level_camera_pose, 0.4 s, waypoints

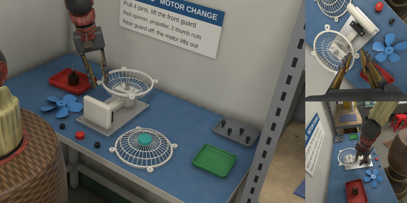R -125 649 1125, 22 97 5, -95 23 -20, 32. Base. Camera 1565, 5 54 84, 100 -9 0
R469662531522597505405523480032 B500500500

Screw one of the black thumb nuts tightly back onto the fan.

R469658528521598504405521478026
